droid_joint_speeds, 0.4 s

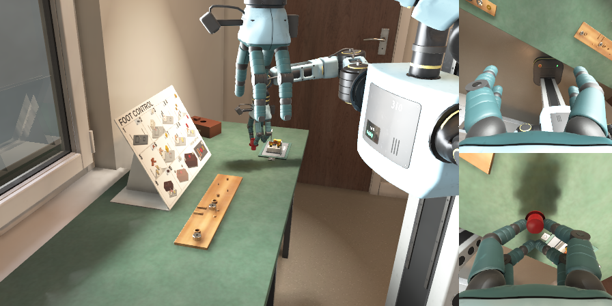R joints 87 120 -96 117 -93 81 -98, 261 -530 99, 0 0 -100, 10 -99 0, 20, tips 19 -19 130, 19 18 131, -19 5 128, -19 -7 128. L joints 149 25 -127 70 -40 104 -57, 468 186 452, 0 0 -100, 0 -100 0, 112, tips 19 66 131, 19 -66 131, -19 -66 131, -19 66 131. Torso joints 576. Base. Camera 636 766 617, -19 -90 -39, -98 20 2

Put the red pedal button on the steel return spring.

[0.04, 0.37, 0.07, -0.36, 0.08, 0.09, -0.70, 0.95, 0.000, 0.000, 0.000, 0.000, 0.000, 0.000, 0.000, 0.000, 0.000, 0.000, 0.000, 0.000, 0.00, 0.00, 0.00, 0.00, 0.00, 0.00, 0.00, 0.00, 0.000, 0.000, 0.000, 0.000, 0.000, 0.000, 0.000, 0.000, 0.000, 0.000, 0.000, 0.000, 0.000, 0.000, 0.000, 0.000]
